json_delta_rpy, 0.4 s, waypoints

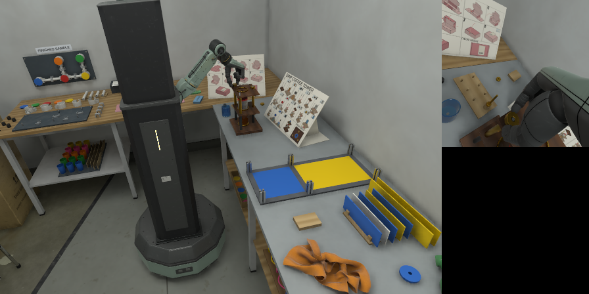R 216 -455 263, 0 0 -100, 51 -86 0, 16, tips 21 31 148, 21 79 151, 8 54 84, -14 51 75. Base. Camera -1389 -131 885, 83 -11 -54, -18 -98 -7

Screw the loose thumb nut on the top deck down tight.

{"arm": {"position": {"x": 0.0, "y": 0.1, "z": 0.0}, "rotation": {"roll": 0.0, "pitch": 0.0, "yaw": 0.5}, "grip": 0.04, "thumb": {"thumb_x": -21.7, "thumb_y": 8.9, "thumb_z": 0.1}, "index": {"index_x": 18.9, "index_y": -8.0, "index_z": 0.1}, "middle": {"middle_x": 0.0, "middle_y": -0.1, "middle_z": -0.9}, "ring": {"ring_x": 0.0, "ring_y": 0.0, "ring_z": 0.1}}, "base": {"forward": 0.5, "left": 0.0, "turn_left": 0.0}}
